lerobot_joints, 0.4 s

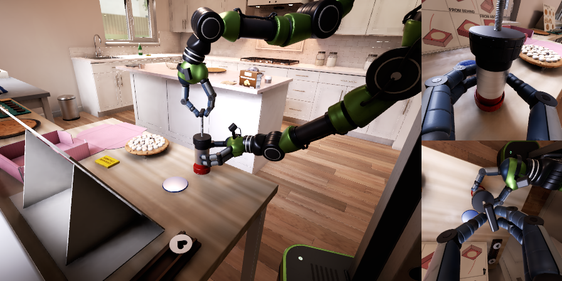R joints -34 42 50 -14 -71 -144, 611 128 213, -26 0 -97, -97 -1 26, 13, tips 0 -16 145, 12 13 146, -12 15 147. L joints -25 8 41 -156 -33 -100, 605 125 60, 86 47 -22, 48 -88 1, 43, tips 0 30 145, 12 -29 146, -12 -30 146. Torso joints 845. Base. Camera 412 744 417, 24 -87 -42, -96 -28 3
{"right_j1.pos": -33.8, "right_j2.pos": 42.1, "right_j3.pos": 49.8, "right_j4.pos": -14.0, "right_j5.pos": -71.0, "right_j6.pos": -144.3, "right_grip.pos": 10, "right_thumb_x.pos": 0.0, "right_thumb_y.pos": -16.3, "right_thumb_z.pos": 145.1, "right_index_x.pos": 11.5, "right_index_y.pos": 12.7, "right_index_z.pos": 146.3, "right_middle_x.pos": -11.5, "right_middle_y.pos": 15.3, "right_middle_z.pos": 146.9, "left_j1.pos": -25.1, "left_j2.pos": 8.5, "left_j3.pos": 41.1, "left_j4.pos": -155.9, "left_j5.pos": -33.0, "left_j6.pos": -99.8, "left_grip.pos": 34, "left_thumb_x.pos": 0.0, "left_thumb_y.pos": 30.1, "left_thumb_z.pos": 144.7, "left_index_x.pos": 11.5, "left_index_y.pos": -29.2, "left_index_z.pos": 145.6, "left_middle_x.pos": -11.5, "left_middle_y.pos": -29.9, "left_middle_z.pos": 146.1, "t1.pos": 845.0, "forward.pos": 0.0, "left.pos": 0.0, "turn_left.pos": 0.0}

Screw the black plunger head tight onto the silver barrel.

{"right_j1.pos": -34.1, "right_j2.pos": 43.0, "right_j3.pos": 47.8, "right_j4.pos": -22.8, "right_j5.pos": -80.7, "right_j6.pos": -111.8, "right_grip.pos": 9, "right_thumb_x.pos": 0.0, "right_thumb_y.pos": -18.6, "right_thumb_z.pos": 145.9, "right_index_x.pos": 11.5, "right_index_y.pos": 4.8, "right_index_z.pos": 147.0, "right_middle_x.pos": -11.5, "right_middle_y.pos": 16.3, "right_middle_z.pos": 146.5, "left_j1.pos": -25.1, "left_j2.pos": 8.4, "left_j3.pos": 41.2, "left_j4.pos": -155.8, "left_j5.pos": -33.0, "left_j6.pos": -99.9, "left_grip.pos": 22, "left_thumb_x.pos": 0.0, "left_thumb_y.pos": 8.2, "left_thumb_z.pos": 137.7, "left_index_x.pos": 11.5, "left_index_y.pos": -10.7, "left_index_z.pos": 140.2, "left_middle_x.pos": -11.5, "left_middle_y.pos": -11.6, "left_middle_z.pos": 141.3, "t1.pos": 845.1, "forward.pos": -0.1, "left.pos": 0.0, "turn_left.pos": 0.0}
